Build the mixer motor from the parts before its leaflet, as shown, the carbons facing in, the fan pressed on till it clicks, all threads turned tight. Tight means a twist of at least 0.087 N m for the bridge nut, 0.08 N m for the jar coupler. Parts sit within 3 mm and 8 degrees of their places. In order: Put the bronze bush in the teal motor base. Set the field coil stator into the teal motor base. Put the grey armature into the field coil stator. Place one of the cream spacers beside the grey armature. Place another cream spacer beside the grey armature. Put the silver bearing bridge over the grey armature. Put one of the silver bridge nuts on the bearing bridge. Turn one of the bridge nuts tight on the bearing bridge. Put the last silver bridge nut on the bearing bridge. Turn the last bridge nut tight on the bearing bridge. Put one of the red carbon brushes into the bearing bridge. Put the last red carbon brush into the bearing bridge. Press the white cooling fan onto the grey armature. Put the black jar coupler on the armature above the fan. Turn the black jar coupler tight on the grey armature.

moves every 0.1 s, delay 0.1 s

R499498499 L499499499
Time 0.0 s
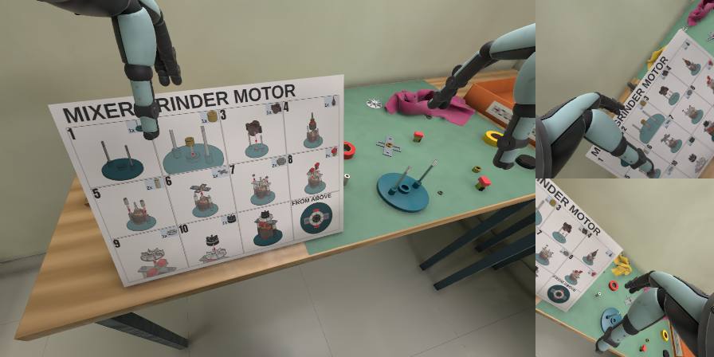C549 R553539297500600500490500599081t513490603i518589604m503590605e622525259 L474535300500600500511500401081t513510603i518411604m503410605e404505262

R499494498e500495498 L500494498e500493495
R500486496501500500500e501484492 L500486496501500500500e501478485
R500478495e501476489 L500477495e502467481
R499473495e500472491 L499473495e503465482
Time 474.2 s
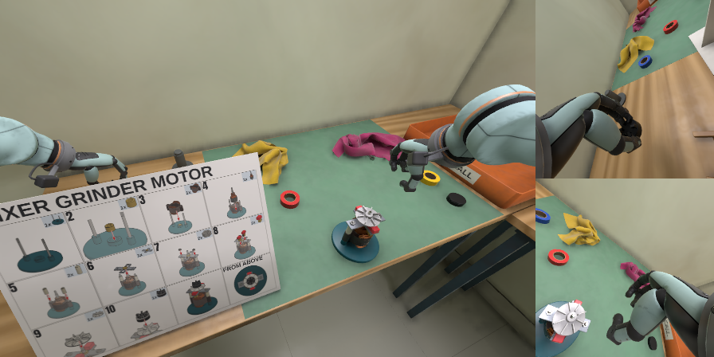C544 R567582331500600500502500600020t514517590i514562591m505537562e626538262 L407603347500600500447500415025t513481604i520444605m506443605e377546258

L520477520500483500500e517482519
L520477518500482500500
L521477514501482500500
L521477511501483500500
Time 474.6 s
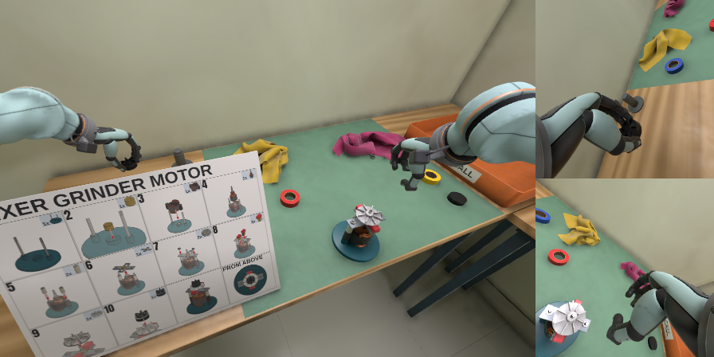C544 R567581331500600500502500600020t514517590i514562591m505537562e626537261 L416593356501600500473500404025t513481604i520443605m506443605e384538265

L522478507501482500500
L522478504501482500500
L522477502500483500500
L522478499500483500500
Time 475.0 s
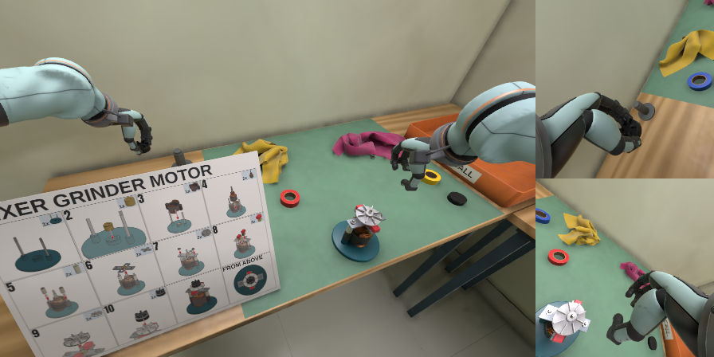C544 R567581331500600500502500600020t514517590i514562591m505537562e626537261 L426584360501600501499501400025t513481604i520443605m506443605e392530270

L523478495501482500500
L524477492501482500500
L524477488500483500500
L524478486500483500500
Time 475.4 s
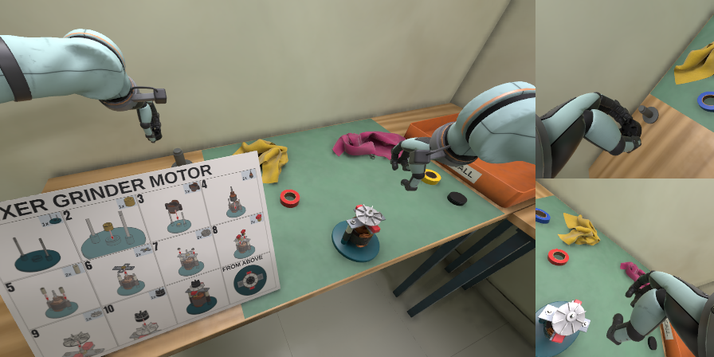C544 R567581331500600500502500600020t514517590i514562591m505537562e626537261 L436574359500600502526502404025t513481604i520443605m506443605e400522273

L524478484500482500500
L524478482500482500500e529475501
L524477481500483500500
L524477480500483500500
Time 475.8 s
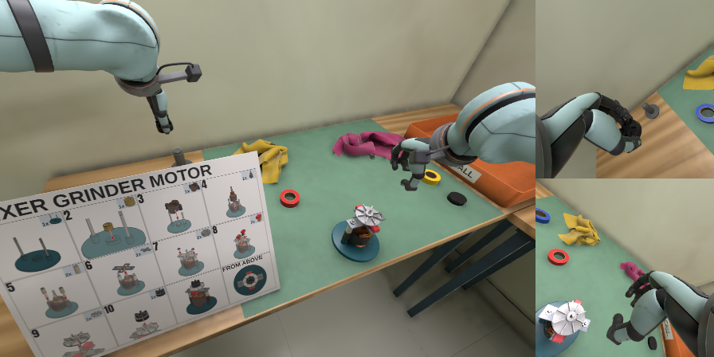C544 R567582331500600500502500600020t514517590i514562591m505537562e626537261 L447565352500600503551502414025t513481604i520443605m506443605e411511274

L524478480500482500500
L524478481500482500500
L523478482499483500500
L521480483499485500500
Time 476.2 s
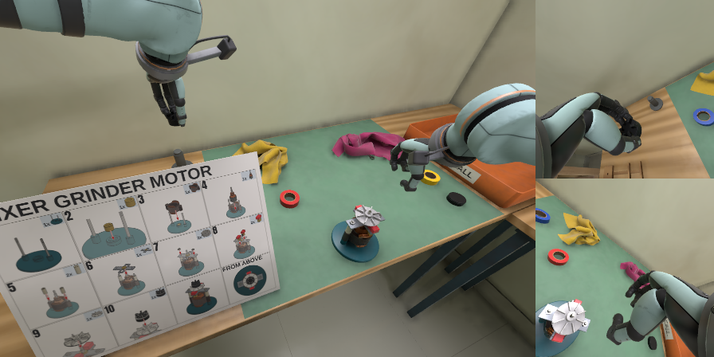C544 R567582331500600500502500600020t514517590i514562591m505537562e626537261 L458556345499600503573503431025t513481604i520443605m506443605e424501272

L516485487500489500500
L510490490500492500500
L504494494
L500497498
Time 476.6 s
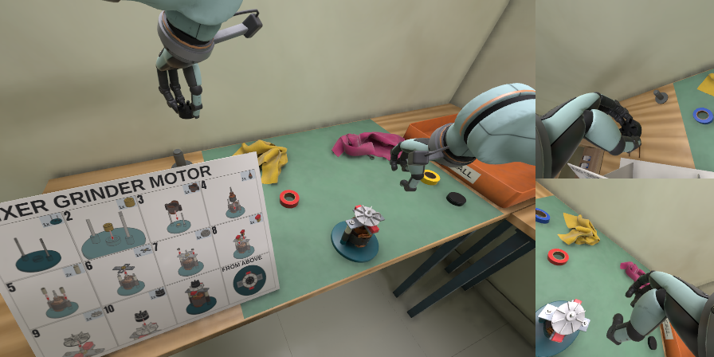C544 R567582331500600500502500600020t514517590i514562591m505537562e625538262 L466550339499600503584503446025t513481604i520443605m506443605e435496270

hold
L499499499
hold
hold
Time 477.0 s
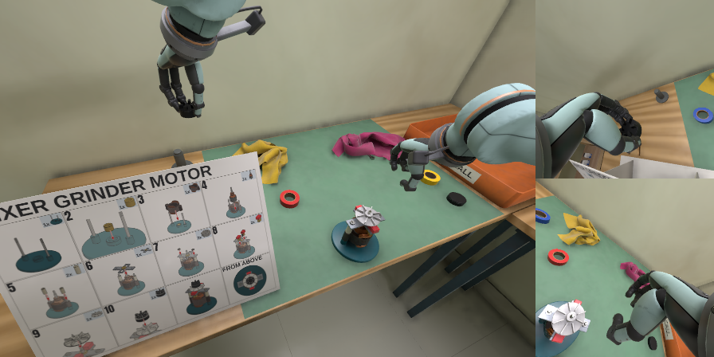C544 R567582331500600500502500600020t514517590i514562591m505537562e626537261 L466549339499600502584502446025t513481604i520443605m506443605e436496270

L498499498
L497499498
hold
hold
hold
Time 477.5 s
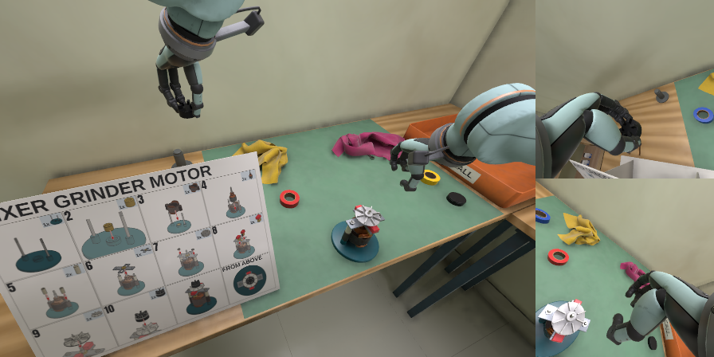C544 R567582331500600500502500600020t514517590i514562591m505537562e626537261 L466549339499600502584502446025t513481604i520443605m506443605e436496269

B499498500
B498491500
B496481500
B493472500
